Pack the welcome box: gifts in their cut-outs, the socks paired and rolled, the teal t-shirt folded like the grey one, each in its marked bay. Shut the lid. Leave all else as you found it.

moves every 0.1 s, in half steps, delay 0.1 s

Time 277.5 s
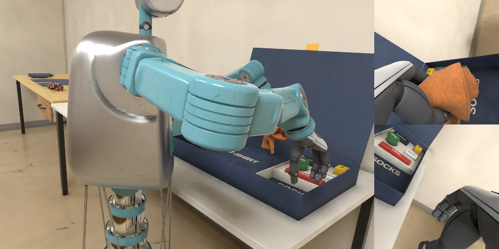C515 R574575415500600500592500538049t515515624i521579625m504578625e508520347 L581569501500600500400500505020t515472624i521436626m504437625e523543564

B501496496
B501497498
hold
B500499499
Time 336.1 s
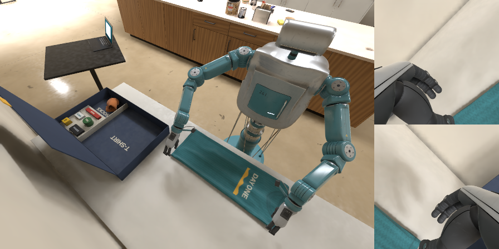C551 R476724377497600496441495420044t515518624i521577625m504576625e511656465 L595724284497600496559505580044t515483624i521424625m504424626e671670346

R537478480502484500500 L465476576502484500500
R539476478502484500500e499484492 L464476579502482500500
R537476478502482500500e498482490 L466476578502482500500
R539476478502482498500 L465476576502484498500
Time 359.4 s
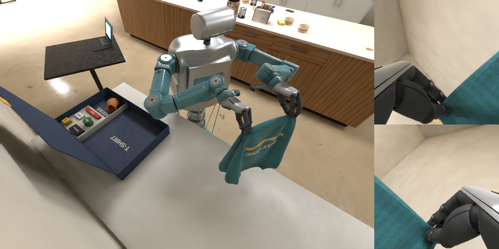C551 R551626341528567431525426438000t513536625i521551626m503552626e462638384 L602626362528567431474574562000t515465625i522451625m503451627e635637455

B494492472
B492490463
B491488455
B489487448
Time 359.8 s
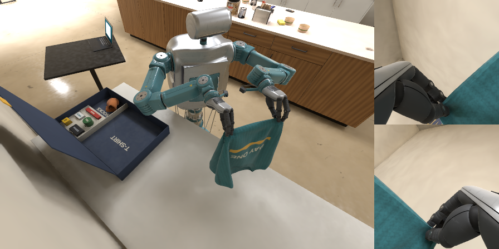C551 R535626340522567429520426436000t513536625i521551626m503552626e450638390 L587626357522567429479574564000t515465625i522451625m503451627e628637447

B488485442
B486483436
B485482431
B484482427
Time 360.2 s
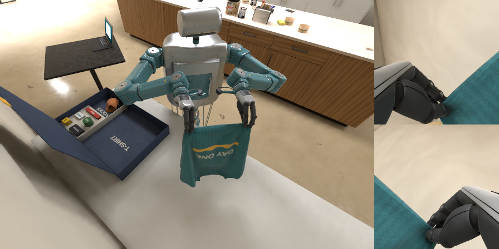C551 R493626343507567426507426433000t513536625i521551626m503552626e424638407 L548626349507567426493574567000t515465625i522451625m503451627e609637431

B484481424
B483480421
B483480421
B483480421
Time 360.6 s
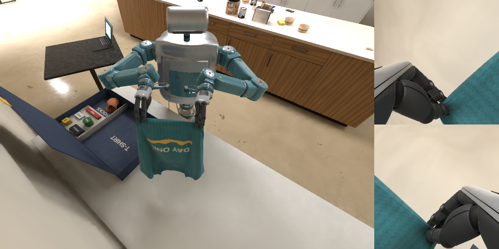C551 R447626358490567426491426434000t513536625i521551626m503552626e395638435 L501626350490567427509574566000t515465625i522451625m503451627e581637415

B483481423
B484481425
B485482428
B485483433
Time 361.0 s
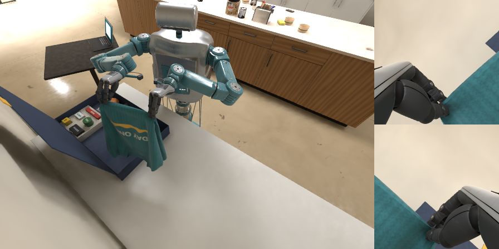C551 R406625383472567431475426438000t512536625i521550626m503552626e374638471 L457626362473567431524574562000t515465625i522451625m503451627e549637406

B486484439
B488486445
B490488452
L502500498500502500500 B492490459
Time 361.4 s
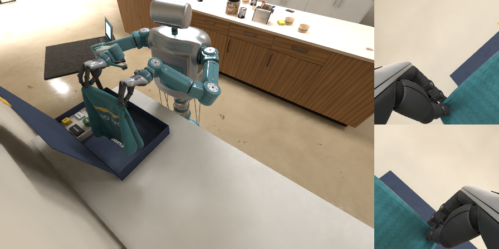C551 R381625406461567436465426443000t512536625i521550626m503552626e363638502 L428625377462567436534574557000t515465625i522451625m503451627e523637405

B494491467
B496493476
B497496486
hold
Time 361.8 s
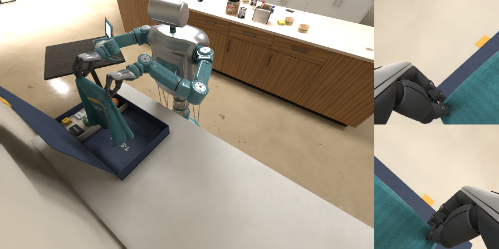C551 R367625423455567441459426447000t512536625i521550626m503552626e360638520 L410625389454567441541574553000t515465625i522451625m503451627e509637407

hold
hold
hold
hold
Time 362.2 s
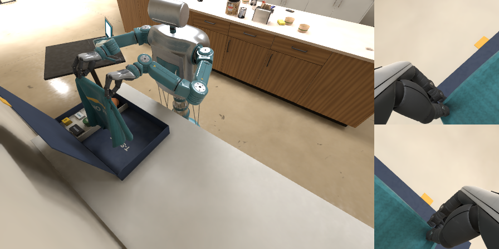C551 R367626423454567441459426447000t512536625i521550626m503552626e360638522 L410626389454567442541574553000t515465625i522451625m503451627e508637407

hold
hold
hold
hold
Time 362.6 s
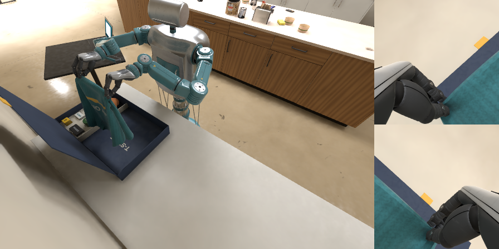C551 R367625423454567441459426447000t512536625i521550626m503552626e360638522 L410626389454567442541574553000t515465625i522451625m503451627e508637407

hold
hold
hold
hold
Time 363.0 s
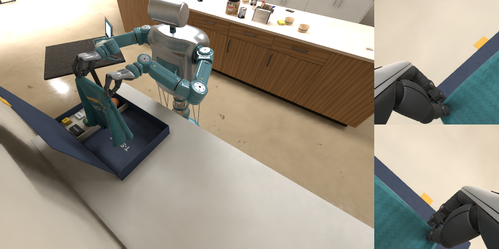C551 R367625423454567441459426447000t512536625i521550626m503552626e360638522 L410626389454567442541574553000t515465625i522451625m503451627e508637407

hold
hold
hold
hold
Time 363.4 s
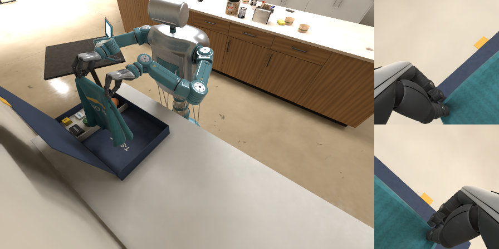C551 R367625423454567441459426447000t512536625i521550626m503552626e360638522 L410626389454567442541574553000t515465625i522451625m503451627e508637407

hold
hold
hold
hold
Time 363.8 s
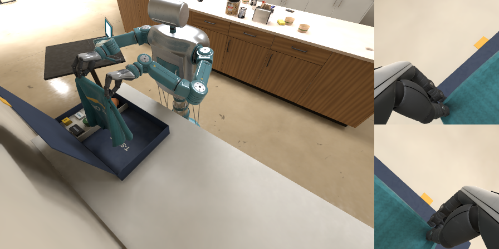C551 R367625423454567441459426447000t512536625i521550626m503552626e360638522 L410626389454567442541574553000t515465625i522451625m503451627e508637407

hold
hold
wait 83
R495504491 L495502491
R487506482 L487506482
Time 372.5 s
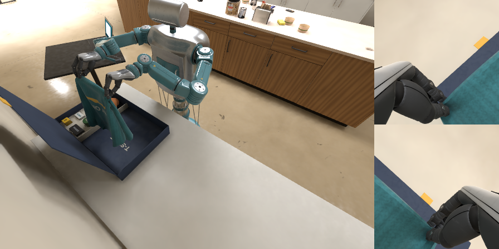C551 R367625423454567441459426447000t512536625i521550626m503552626e360638522 L410626389454567442541574553000t515465625i522451625m503451627e508637407

R481512469 L479512471
R476514461 L474514464
R473516458 L473516458
R471514458 L473514458
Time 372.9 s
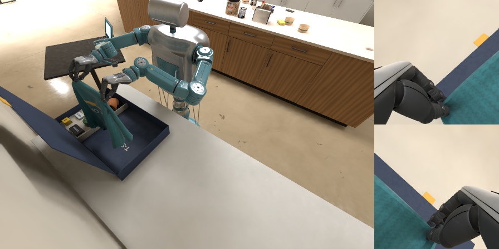C551 R363628417454567441459426447000t512536625i521550626m503552626e361639519 L406628384454567442541574553000t515465625i522451625m503451627e506638407

R471516458 L472514460
R472516460e509498482 L472514460e483498505
R473514460500498500500 L473516458
R473512458 L473514460
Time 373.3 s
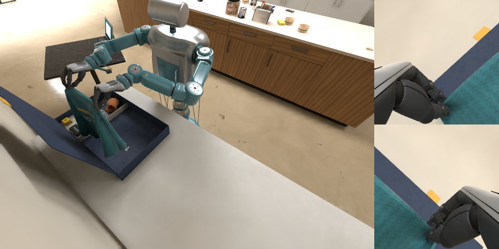C551 R357631408454567442459426447000t512536625i521550626m503552626e363640515 L400631375454567442541574553000t515465625i522451625m503451627e502639408

R473516458 L473516460500498500500
R472518460 L474518462
R474524466 L474524466
R479530469502500498500 L477530469502500500500
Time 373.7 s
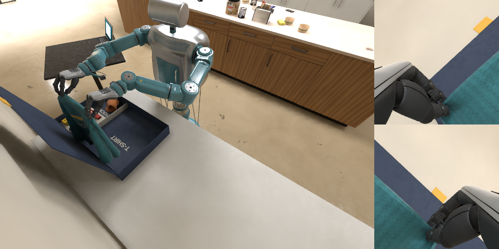C551 R351634399455567441459426447000t512536625i521550626m503552626e367640510 L394635366455567441541574554000t515465625i522451625m503451627e497640410

R479536471 L479536471502500498500
R480538473502500498500 L480538473502500498500
R482542476504500497500 L480542477504502497500e481504509
R483544480504500497500 L484544478504500497500
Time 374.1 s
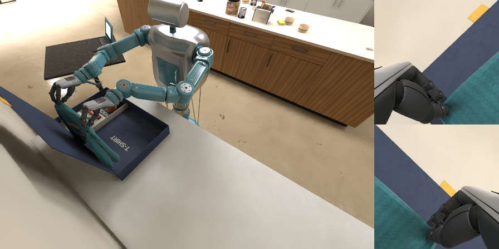C551 R346642393456569442458427446000t512536625i521550626m503552626e371642505 L389642360456569442542573555000t515465625i522451625m503451627e492642412

R487546484504500497500 L487546484504500497500
R490548489504500497500e511510490 L490548489504500497500
R500546498504500497500e502510502 L498546498504500497500
R507544509505500495500 L507544509505500495500
